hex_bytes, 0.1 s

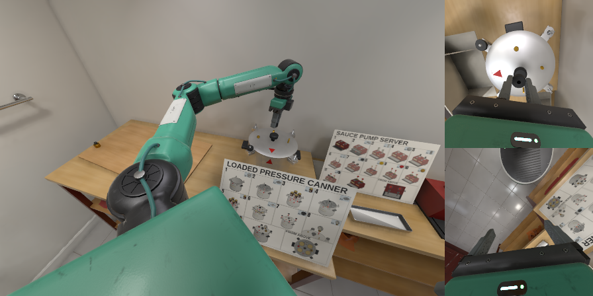R 369 307 -25, 0 100 0, -54 0 84, 110. L 233 353 568, 0 100 -1, 60 1 80, 28. Base. Head 57 41. Camera 1453, 0 66 75, 100 0 0

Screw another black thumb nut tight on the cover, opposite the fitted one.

8008008008008008000007538F282B7FE7FD74DD55800800800800800
